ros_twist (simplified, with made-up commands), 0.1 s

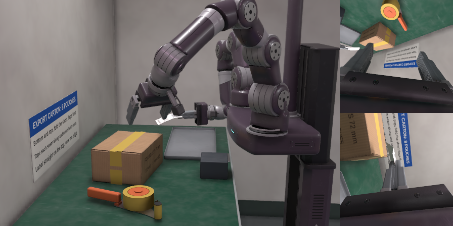R 323 -333 210, 98 19 -4, 4 2 100, 0. L 436 336 372, 28 -58 -76, 88 47 -3, 94. Base. Camera 382 1504 658, -1 -97 -23, -100 1 0

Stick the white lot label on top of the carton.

right_twist: {linear: {x: 0.079, y: 0.037, z: 0.015}, angular: {x: 0.01, y: -0.07, z: 0.58}}
right_gripper: {position: 0.000}
left_twist: {linear: {x: 0.044, y: -0.231, z: -0.056}, angular: {x: 0.13, y: 0.11, z: -0.44}}
left_gripper: {position: 0.094}
cmd_vel: {linear: {x: 0.000, y: 0.000}, angular: {z: 0.00}}
